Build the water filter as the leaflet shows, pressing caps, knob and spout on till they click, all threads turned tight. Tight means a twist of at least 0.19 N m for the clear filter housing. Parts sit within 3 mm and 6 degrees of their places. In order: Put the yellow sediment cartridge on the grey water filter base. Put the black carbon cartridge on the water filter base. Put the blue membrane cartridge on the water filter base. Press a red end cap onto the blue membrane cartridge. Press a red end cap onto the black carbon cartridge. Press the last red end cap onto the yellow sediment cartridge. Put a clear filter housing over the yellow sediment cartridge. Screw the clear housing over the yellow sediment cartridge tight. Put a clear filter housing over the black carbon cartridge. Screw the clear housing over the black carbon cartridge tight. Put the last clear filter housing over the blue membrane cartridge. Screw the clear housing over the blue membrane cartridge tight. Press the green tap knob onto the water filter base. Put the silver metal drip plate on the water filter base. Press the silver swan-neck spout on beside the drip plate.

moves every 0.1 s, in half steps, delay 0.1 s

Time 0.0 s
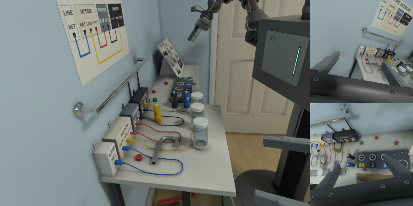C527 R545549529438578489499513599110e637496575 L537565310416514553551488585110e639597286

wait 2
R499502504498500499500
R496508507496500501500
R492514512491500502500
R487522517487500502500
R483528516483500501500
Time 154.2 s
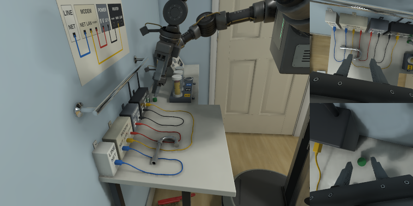C527 R486623517464593491474500597048e567530529 L497558414469595510531500595046e525476349

hold
R500518500
R498536499
R499546498
R498538499
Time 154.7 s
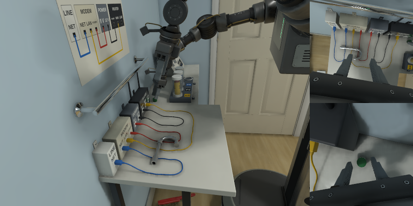C527 R486628517464593490474500597048e567535526 L497558414469595510531500595046e525476349

R500522500
hold
hold
R500500500500500500466
hold
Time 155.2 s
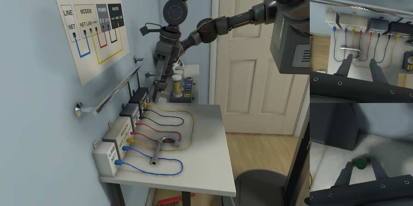C527 R486631517464593491474500597045e567538525 L498558414469595510531500595046e525476349

hold
hold
hold
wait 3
R500474500
R503450505
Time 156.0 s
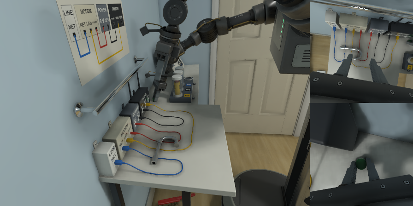C527 R486630516464593490474500597026e567537525 L497558414469595510531500595046e525476349

R515436534
R531440564
R535440586500496500500
R528442592498492499500
R519456596498488499500
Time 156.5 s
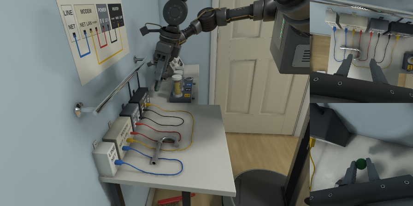C527 R491615531464593490472500596026e573523543 L498558414469595510531500595046e525476349

R512472604501486498500
R511484610502482499500
R512488610500482500500
R533488606500480500500e523512534
R553488593500480500500e539500551
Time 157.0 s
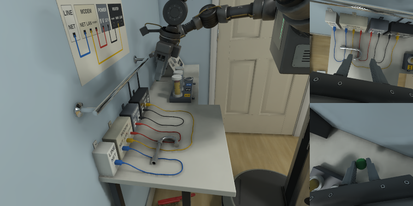C527 R495610557467593485458500591026e577522551 L497558414469595510531500595046e525476349

R577486578500482500500
R593486558500482500500
R606490543500482500500
R607498534500484500500
R601520518498488499500
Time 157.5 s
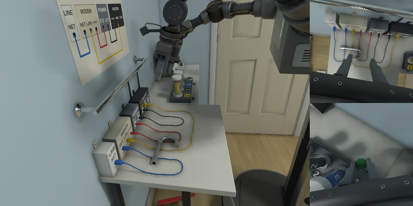C527 R517608572469593480445499584026e595515571 L498558414469595510531500595046e525476349

R588544500
R559554491e546536533
R528548492
R510532495
hold
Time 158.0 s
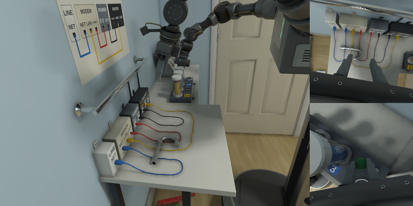C527 R530618571469593479443500582026e605521579 L498558414469595510531500595046e525476349

hold
hold
hold
R499506502
R498514501
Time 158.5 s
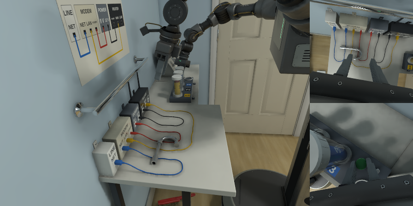C527 R530618571469593479443500582026e605521579 L498558414469595510531500595046e525476349

R500518500
R500514500
hold
hold
R500500500
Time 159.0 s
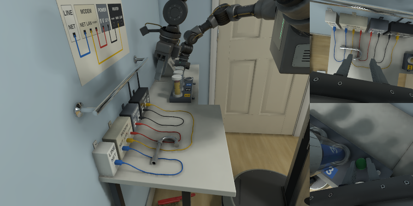C527 R530621571469593479443500582026e605523578 L497558414469595510531500595046e525476349

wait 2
R501508498
R501516498
R500522500
R500520500
R500526500
R500532500
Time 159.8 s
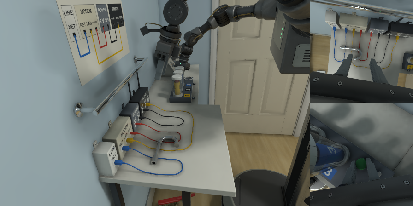C527 R530623571468592479443500582026e604525578 L498557413469594510531500595046e525476349

R500534500
hold
R500532500501500496500
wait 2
R500522500
R502512501
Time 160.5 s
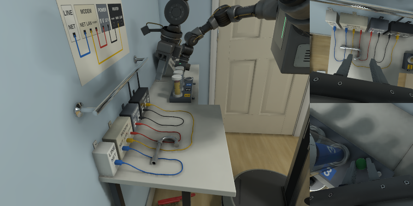C527 R530623571468592479443499582026e604525577 L498557413469594511531500595046e525476349

R502502501
R502494501
hold
hold
hold
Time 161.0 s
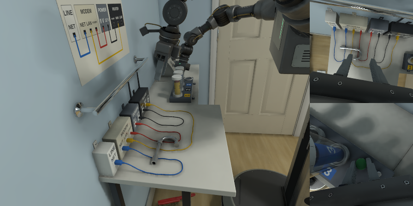C527 R530623571469593479443500582026e604524578 L497558414469595510531500595046e525476349

R502492501
hold
R500492500500500500518
hold
hold
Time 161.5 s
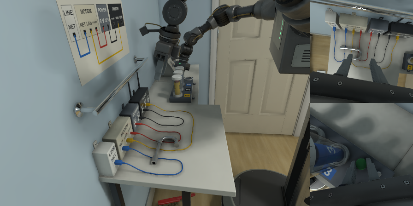C527 R529623571469593479443500582037e604524578 L497558414469595510531500595046e525476349

hold
hold
hold
hold
R502500499
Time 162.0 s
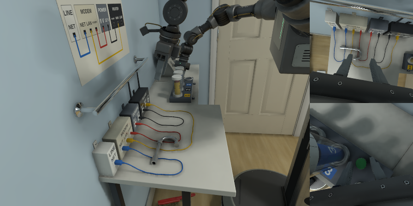C527 R530622571469593479443500582044e604524578 L497558414469595510531500595046e525476349

hold
R500498500
R500478500500504500500
R501458504500516500500
R514454521500544500500
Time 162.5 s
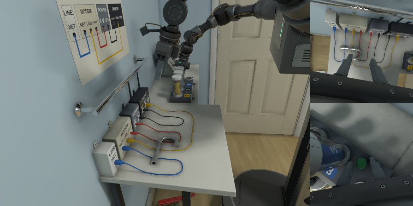C527 R530619571469593480446500584044e606521579 L497558414469595510531500595046e525476349

R531468541501574498497
R544488553501590498500
R545502558500594500500
R544512555500594500500
R544514553499594498497
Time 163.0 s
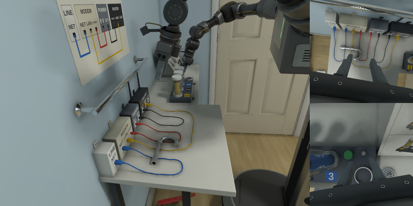C527 R539616584464593505514500599041e618522585 L498558414469595510531500595046e525476349

R545514551499594498500e506508502
R549514552501594498500e500506500
R550518555500596500500e491514495
R552522556500592500500e493518496
R545526545500570500500
